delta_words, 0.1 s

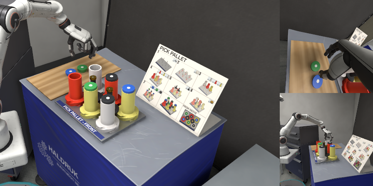R -265 927 1617, 0 100 -2, 100 0 8, 73, tips 22 19 177, 33 114 178, 9 114 178, -14 57 93, -30 55 84. Base. Camera 1053, 4 59 81, 100 -6 0

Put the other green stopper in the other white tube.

R left 2 down 36 away 11 tipaway 1 close 1t500500500i500500500m500500500l500500500 B500500500
